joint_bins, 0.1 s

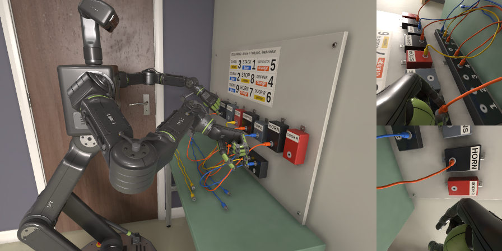R joints 42 62 -47 128 13 -97 26, 468 -375 206, 14 -69 -71, 99 10 9, 11, tips 15 28 125, 15 65 125, 7 43 74, -10 40 66, -22 39 60. L joints 90 52 -94 94 87 -34 -51, 616 195 229, 64 11 -76, -16 99 1, 2, tips 14 -34 124, 16 -58 125, 7 -45 66, -10 -42 58, -22 -41 53. Torso joints 447. Base. Camera 176 -890 497, 23 93 -29, 97 -24 2

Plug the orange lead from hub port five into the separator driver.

128 128 128 128 128 128 128 29 128 128 128 128 128 128 128 128 128 128 128 128 128 128 128 129 124 130 120 138 119 122 0 128 128 128 128 128 128 128 128 128 128 128 128 128 128 128 128 128 128 128
